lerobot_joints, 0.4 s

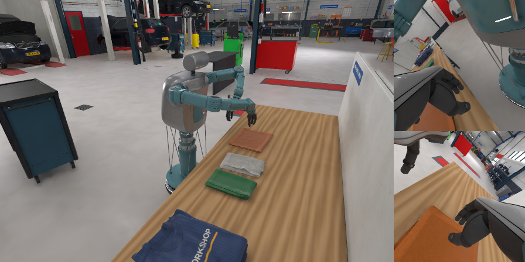R joints 96 8 -100 67 110 -46 -31, 549 68 892, 0 0 -100, 17 99 0, 33, tips 15 23 124, 21 71 125, 4 71 125. L joints 111 48 -119 125 105 -35 -32, 365 100 891, 0 0 -100, 8 100 0, 33, tips 15 -23 124, 21 -71 125, 4 -70 125. Torso joints 261. Base. Camera 931 -1476 1623, -43 78 -45, 88 48 -3
{"right_j1.pos": 96.4, "right_j2.pos": 8.5, "right_j3.pos": -99.8, "right_j4.pos": 67.0, "right_j5.pos": 109.6, "right_j6.pos": -45.9, "right_j7.pos": -30.5, "right_grip.pos": 34, "right_thumb_x.pos": 15.1, "right_thumb_y.pos": 23.2, "right_thumb_z.pos": 124.1, "right_index_x.pos": 20.9, "right_index_y.pos": 70.8, "right_index_z.pos": 125.2, "right_middle_x.pos": 4.3, "right_middle_y.pos": 70.8, "right_middle_z.pos": 125.5, "left_j1.pos": 111.1, "left_j2.pos": 47.5, "left_j3.pos": -119.3, "left_j4.pos": 124.5, "left_j5.pos": 104.7, "left_j6.pos": -35.0, "left_j7.pos": -31.7, "left_grip.pos": 34, "left_thumb_x.pos": 14.8, "left_thumb_y.pos": -22.9, "left_thumb_z.pos": 124.4, "left_index_x.pos": 21.2, "left_index_y.pos": -70.6, "left_index_z.pos": 125.3, "left_middle_x.pos": 4.1, "left_middle_y.pos": -70.5, "left_middle_z.pos": 125.3, "t1.pos": 261.5, "forward.pos": 0.0, "left.pos": 0.0, "turn_left.pos": 0.0}

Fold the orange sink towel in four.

{"right_j1.pos": 95.5, "right_j2.pos": 7.1, "right_j3.pos": -98.8, "right_j4.pos": 64.4, "right_j5.pos": 110.5, "right_j6.pos": -47.3, "right_j7.pos": -33.7, "right_grip.pos": 34, "right_thumb_x.pos": 15.2, "right_thumb_y.pos": 22.9, "right_thumb_z.pos": 124.2, "right_index_x.pos": 20.9, "right_index_y.pos": 71.2, "right_index_z.pos": 125.2, "right_middle_x.pos": 4.3, "right_middle_y.pos": 70.5, "right_middle_z.pos": 125.4, "left_j1.pos": 109.5, "left_j2.pos": 46.7, "left_j3.pos": -117.5, "left_j4.pos": 123.0, "left_j5.pos": 107.8, "left_j6.pos": -36.9, "left_j7.pos": -37.1, "left_grip.pos": 35, "left_thumb_x.pos": 15.0, "left_thumb_y.pos": -22.3, "left_thumb_z.pos": 124.3, "left_index_x.pos": 21.1, "left_index_y.pos": -70.7, "left_index_z.pos": 125.3, "left_middle_x.pos": 4.1, "left_middle_y.pos": -70.6, "left_middle_z.pos": 125.2, "t1.pos": 261.5, "forward.pos": 0.0, "left.pos": 0.0, "turn_left.pos": 0.0}
